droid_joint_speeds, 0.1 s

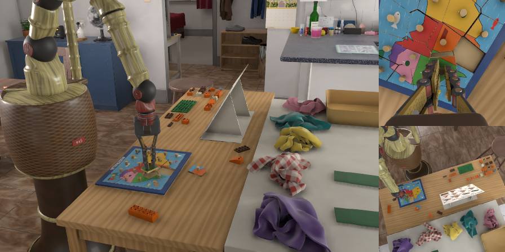R joints -7 25 43 89 -1 23 -130, 550 66 64, 0 -1 -100, 67 74 0, 9. Torso joints 307. Base. Camera 1470 -808 725, -59 71 -38, 78 63 -3

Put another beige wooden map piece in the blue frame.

[0.01, -0.01, 0.02, 0.02, 0.08, -0.04, -0.12, 1.00, 0.000, 0.000, 0.000, 0.00]
